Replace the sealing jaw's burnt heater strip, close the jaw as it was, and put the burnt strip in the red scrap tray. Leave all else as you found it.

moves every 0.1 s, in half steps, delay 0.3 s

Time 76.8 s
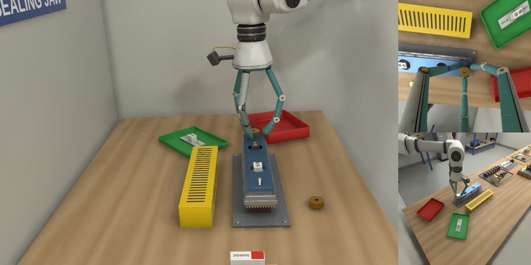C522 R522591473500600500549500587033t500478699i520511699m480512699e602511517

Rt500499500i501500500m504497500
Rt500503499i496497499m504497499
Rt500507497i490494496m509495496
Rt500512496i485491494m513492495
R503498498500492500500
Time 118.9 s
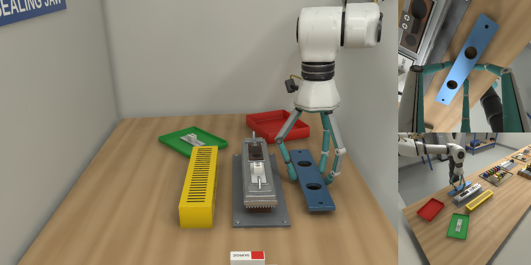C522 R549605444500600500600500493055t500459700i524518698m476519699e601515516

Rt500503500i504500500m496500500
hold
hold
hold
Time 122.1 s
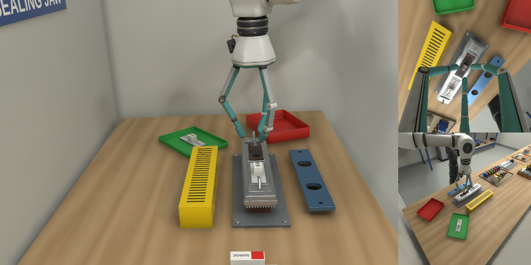C522 R521585457500600500600500492036t500476699i521512700m479512699e593506513

R502526499
R502518496
R500510497
hold
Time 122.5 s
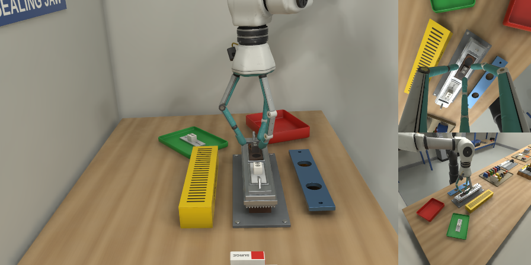C522 R521590457500600500600500492036t500476699i521512700m479512699e593508513

hold
Rt500502500i498498500m502499500
Rt500505500i496497500m504497500
hold
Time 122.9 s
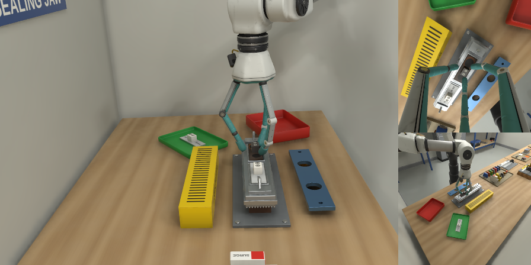C522 R520593457500600500600500492036t500476699i521512699m479512699e592509513

Rt500505500i496498500m504498500
Rt500505500i496498500m504498500
Rt500505500i496498500m504498500
Rt500505500i499500500m501500500
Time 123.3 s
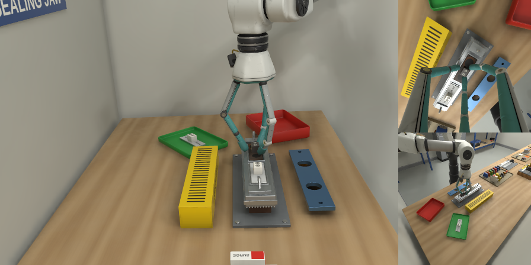C522 R521593457500600500600500492027t500480699i518510699m482510699e592509513

Rt500505500m500501500
Rt500505500
Rt500502499i494496498m506496498
R503498498t500504498i491494497m509494497
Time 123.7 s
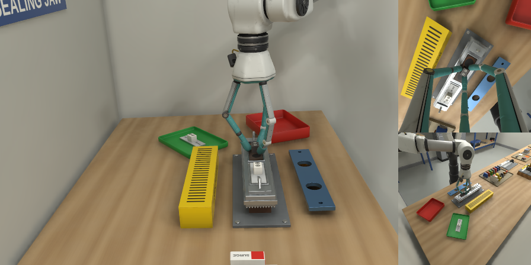C522 R521593457500600500600500492021t500487700i516509700m484509700e592509513

R503492498
R503484498i491496498m509496498
R500470497t500505499i491497498
R500460497
R500458497
R503462498
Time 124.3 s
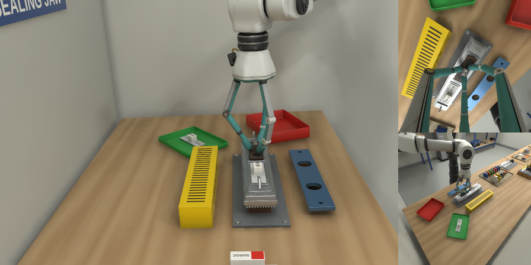C522 R521592457500600500600500492018t500488699i516508700m485508699e593509513

R503472498
hold
R500490497
hold
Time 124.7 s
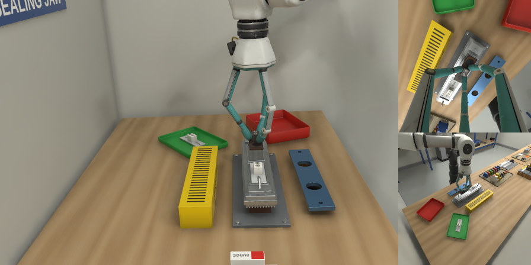C522 R521586457500600500600500492018t500488699i515508700m485508700e593507513

hold
hold
R506488508500506500500i491497497m510497497
R511478524500512500500
R521476552500520500500
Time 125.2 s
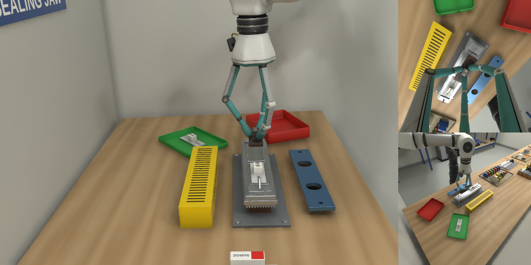C522 R521584457500600500600500492018t500488699i515508700m485508700e593506513

R532480576500528500500e567486532
R540490600500536500500e582486536
R545496614500540500500
R547502622500542500500
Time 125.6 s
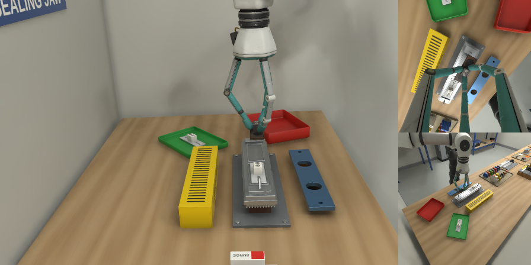C522 R522582462500600500599500485018t500489699i515509700m485509700e596505515

R548506624500542500500
R548512624502544499500
R547516622502544499500
R548522621503544500500
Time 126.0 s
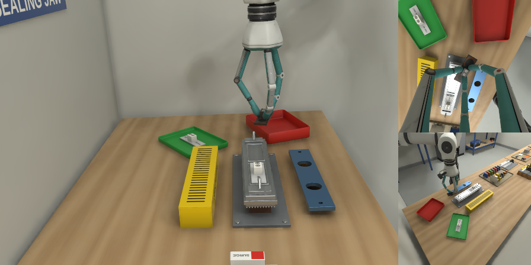C522 R529582482500600499593500463018t500489699i516509700m485509700e610503521

R547526620503542500500
R546530611503540500500
R539532598501536502500
R530534573500528500500
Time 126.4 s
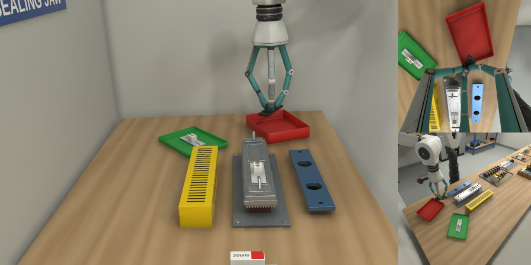C522 R537585503500600500580500440018t500489699i516509700m485509700e624503525

R520530547500520500500t500503499i490498497m509498497
R511522522
R505512506
hold
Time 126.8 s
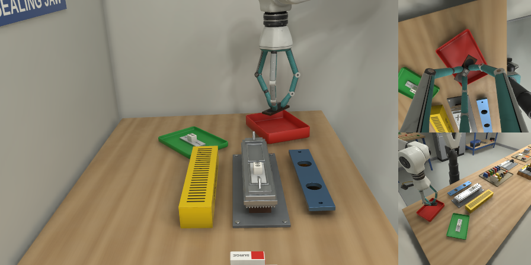C522 R542591519500600500567500426018t500489699i515509700m485509700e633503526

hold
hold
hold
hold
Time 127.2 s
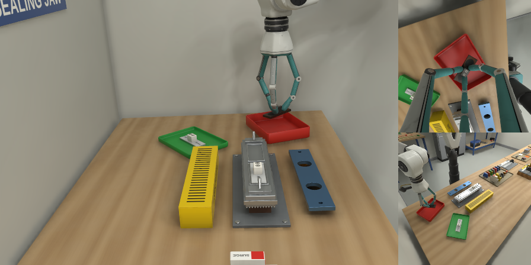C522 R543594521500600500565500424018t500489699i515509700m485509700e634503526

R500496497
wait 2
R499516496
R499534496
R499550496
R500552497
R500540497
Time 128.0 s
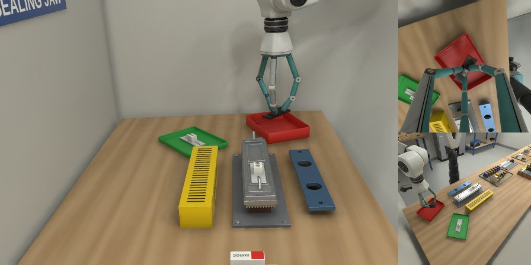C522 R543595521500600500565500424018t500489699i515509700m485509700e634503526

R503528498t500502499i493498498m508498498
Rt500501500i498499500m503499500
R503504498t500499500i501500500m499500500
Rt500498500i501501500m499501500
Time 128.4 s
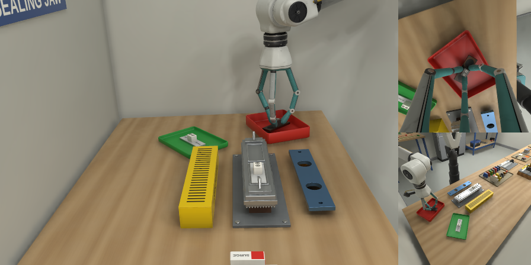C522 R543603520500600500565500424018t500489699i515509700m485509700e632505525

Rt500498500i501501500m498501500
Rt500497500i502502500m498502500
Rt500493500i505503500m495503500
Rt500490500i508505499m492505499
Ri508504499m492504499
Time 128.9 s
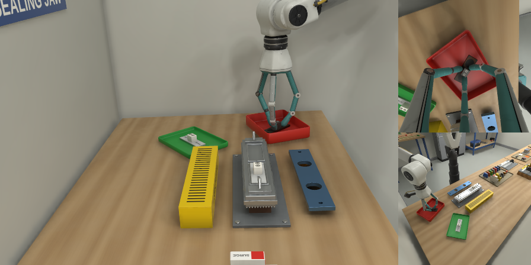C522 R543605521500600500565500424022t500487699i517510700m483510700e631506525

Ri503502500m497502500
Ri498499500m502499500
Ri496498500m504498500
Ri497498500
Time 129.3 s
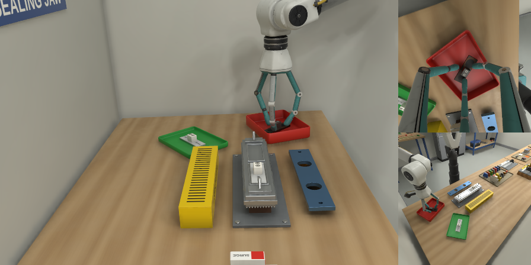C522 R543605521500600500565500424041t500476699i525515699m475515699e631506525

Rm502499500
hold
hold
R502490499
R500480497500502500500
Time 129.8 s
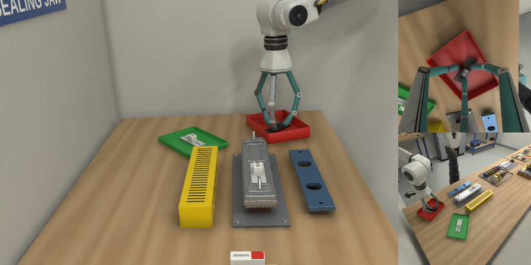C522 R543605521500600500565500424036t500476699i521513699m479512699e631506525

R498462497500508500500
R491452494500520500500
R467450490500538500500e472490499
R441458482500558500500
R415470476500574500500
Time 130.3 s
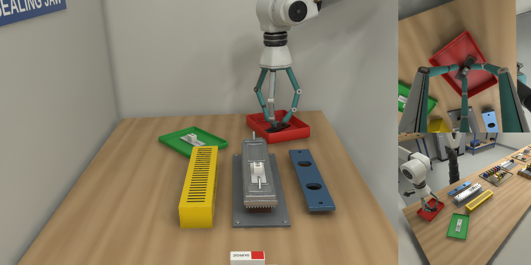C522 R542601521500600500563500422036t500476699i521513699m479512699e632505525

R401482472500584500500
R396488471500588500500
R393490470500590500500
R393492470503590500500
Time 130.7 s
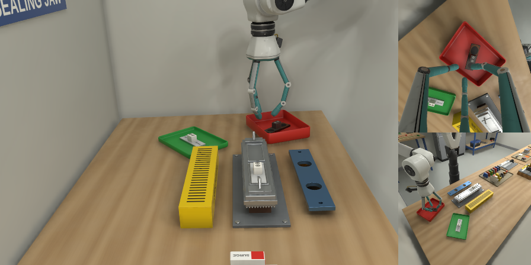C522 R532595518500600500534500406036t500476699i521513699m479512699e625504525

R393492470501590502500
R393494470501590502500e395510454
R394494472501590502500e396504448
R394498472501590502500
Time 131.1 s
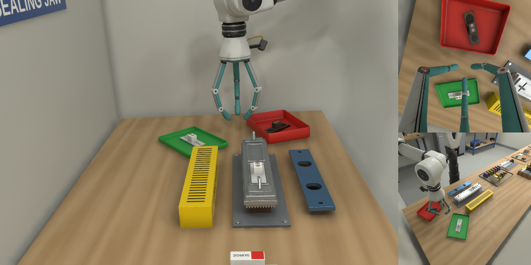C522 R514594513500600500483500401036t500476699i521513699m479512699e608507520

R400502473501586502500
R420510477500570500500
R444514482500552500500
R472514489501530502500
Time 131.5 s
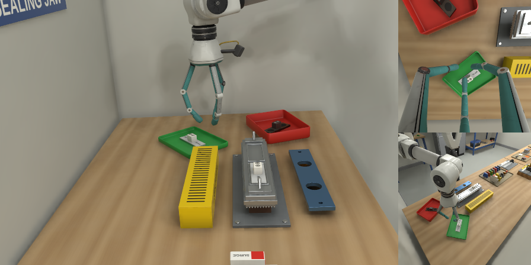C522 R496594509500600500436500423036t500476699i521513699m479512699e590508512

R488510494
hold
hold
hold
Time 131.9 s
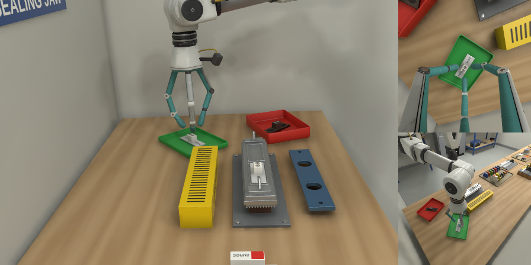C522 R486597506500600500417500445036t500476699i521513699m479512699e578510503

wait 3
R503496498
hold
hold
R503510500
R501522502
R501534502
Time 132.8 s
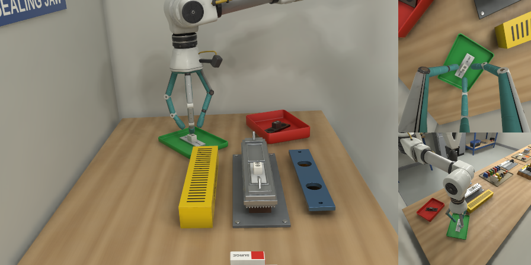C522 R486597506500600500416500445036t500476699i521513699m479512699e578511503

R500534500500498500500
R503528498
R503518498
hold
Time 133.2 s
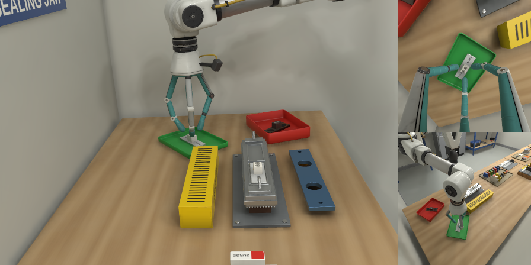C522 R486600507500600500416500445036t500476699i521513699m479512699e578512502

hold
hold
Rt500503500i498499500m502499500
Rt500505500i496497500m504498500
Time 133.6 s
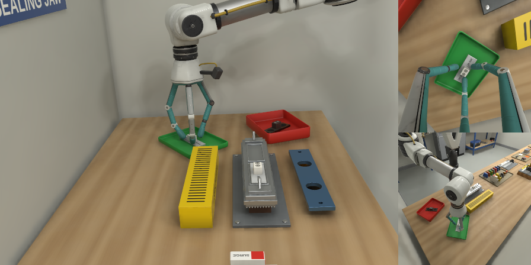C522 R486605507500600500417500445036t500476699i521513699m479512699e577514502

Rm504498500
Rt500505500i496498500m504498500
Rt500505500i496498500m504498500
Rt500505500i496498500m504498500
Rt500505500i499500500m499500500
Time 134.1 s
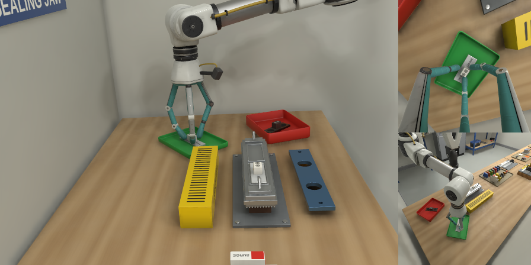C522 R486605507500600500417500445028t500481699i518510699m482511699e577514502

Rt500505500i500501500m499500500
Rt500501499i497499499m503499499
Rt500503498i491494497m509495497
R502494496t500503498
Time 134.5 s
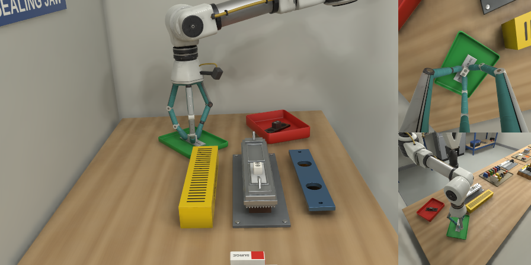C522 R486605507500600500417500445021t500486699i516509700m484509700e577514502

R502484496t500504499i492496498m508496498
R503470498i493498498
R502462499
R503462498t500503499m506498498
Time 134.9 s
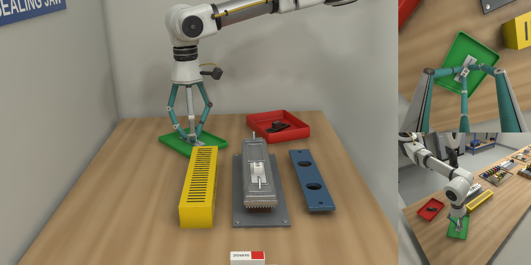C522 R486605507500600500417500445018t500488699i515508699m484508699e577514502

R502472496t500502499i494498498
R502480496
Rt500503499
Ri493498498m507497498
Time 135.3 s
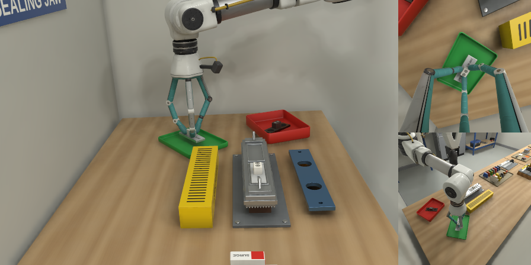C522 R486600507500600500417500445018t500488699i515508699m484508699e578512502

Rt500504499i492497498m508497498
hold
hold
R514488482500506500500t500503499e505492506
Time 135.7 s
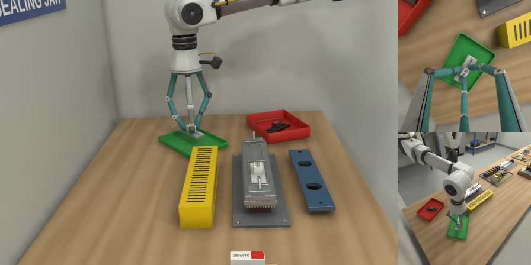C522 R486598507500600500417500445018t500488698i515508699m484508699e578512503

R525478464500514500500
R543462438500524500500
R558450417500532500500
R570444400500538500500
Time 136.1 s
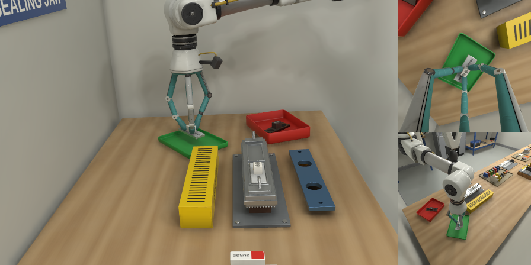C522 R486598507500600500416500445018t500488698i515508700m484508699e578511503

R576442391500540500500
R579444388499542498500e539482526
R579448386499542498500e533480520
R581460382499544498500
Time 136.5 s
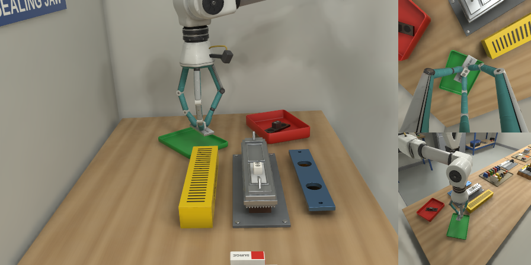C522 R494591495500600500409500459018t500488698i515508700m484508699e586508509

R581472382499542498500
R579488388499540498500
R568502401499536498500
R550522427499528498500
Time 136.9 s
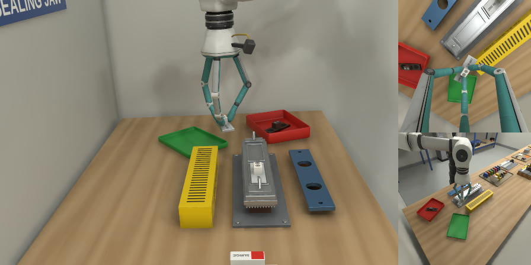C522 R507583476499600501402500482018t500488698i515508700m484508699e592505513

R532534453499520498500
R516534478
R507526490
R504514495
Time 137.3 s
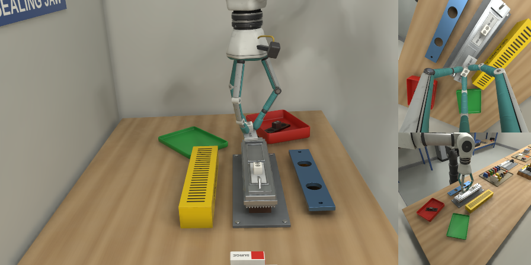C522 R519583460500600501400500504018t500488698i515508700m484508699e593506513

R502506496
R500502497
hold
R502500499
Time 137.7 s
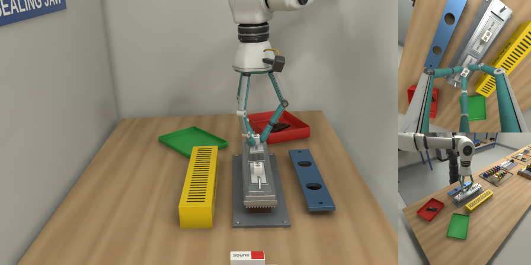C522 R521588457500600500400500508018t500488698i515508700m484508699e593508513

hold
hold
hold
R500504497
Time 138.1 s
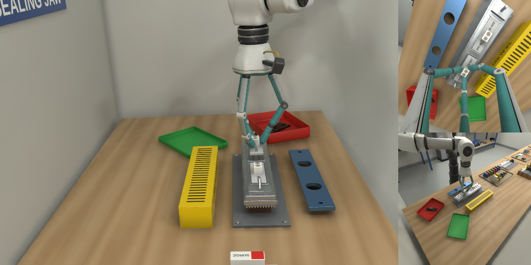C522 R521589457500600500400500508018t500488698i515508700m484508699e593509513

R500510497500502500500
R500512497i491498497
R502510499
R502508499
R503508498t500502500i494498498m507497498
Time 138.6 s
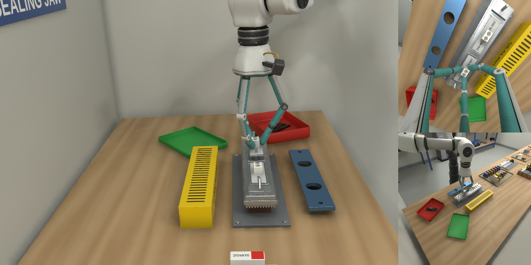C522 R521590457500600500400500508018t500488698i515508700m484508699e593509513

Rt500501500i498499499m502499499
Rt500499500i501500500m499500500
Ri501501500m499501500
Rt500498500i501501500m498501500
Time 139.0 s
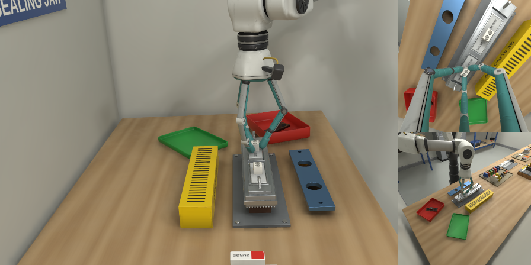C522 R521592457500600500400500509018t500488699i515509699m484508700e593510513

Rt500497500i502501500m498502500
Rt500492500i505503500m496503500
Rt500491500
Rt500493501i503502500
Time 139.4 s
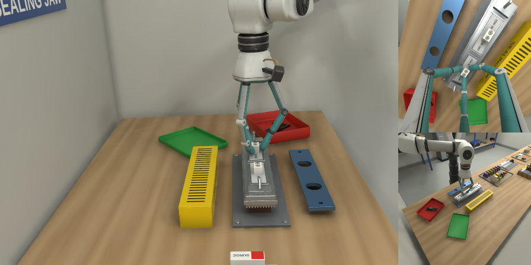C522 R521593457500600500400500509022t500487699i517510700m482509700e593510513

Rt500496501m500501500
hold
hold
hold
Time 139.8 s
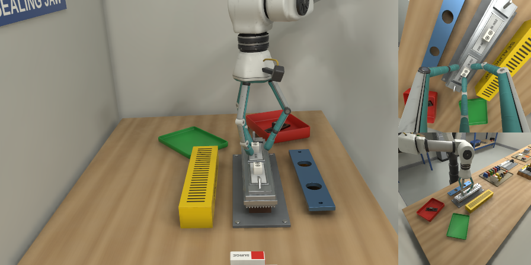C522 R521592457500600500400500509035t500477700i521512700m478512700e593510513

hold
R500500497e501496502
Re501496502
hold
R500498497
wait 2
R502492499t500494500i504502500m495503500
